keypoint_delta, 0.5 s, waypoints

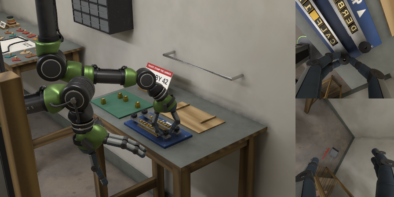R -99 659 1032, 67 74 -8, 74 -67 -9, 126, tips 0 -75 146, 12 74 147, -12 74 147. L 34 839 1556, 0 100 0, 100 0 -1, 19, tips 0 19 145, 12 -18 146, -12 -17 146. Base. Camera 888, -2 41 91, 100 4 0

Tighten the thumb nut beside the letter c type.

R500500501i500500500m500500500 L499499499484499499519499502t500478490i500518493m500515494 B500500500
